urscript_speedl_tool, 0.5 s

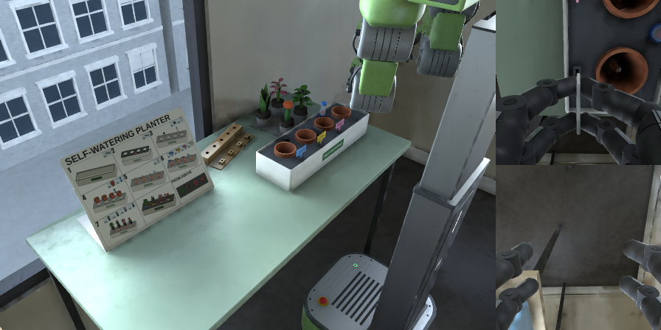R 705 687 1582, 1 100 0, -73 1 68, 77, tips 18 -46 147, 18 47 147, -18 47 147, -18 -47 147. L 420 740 1393, 0 100 -1, -72 1 69, 0, tips 19 6 145, 18 -7 145, -18 -5 146, -18 7 145. Base. Camera 1744, 0 61 79, 100 0 0

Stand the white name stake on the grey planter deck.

speedl(in_tool([0.001, 0.000, 0.000, 0.00, 0.00, 0.00]), a=5) # right
rq_move(99) # right
set_thumb([0.000, 0.000, 0.000]) # right
set_index([0.000, 0.000, 0.000]) # right
set_middle([0.000, 0.000, 0.000]) # right
set_ring([0.000, 0.000, 0.000]) # right
speedl(in_tool([-0.002, -0.004, 0.014, 0.00, -0.01, 0.02]), a=5) # left
rq_move(254) # left
set_thumb([0.000, 0.000, 0.000]) # left
set_index([0.000, 0.000, 0.000]) # left
set_middle([0.000, 0.000, 0.000]) # left
set_ring([0.000, 0.000, 0.000]) # left
set_base([0.000, 0.000, 0.000])
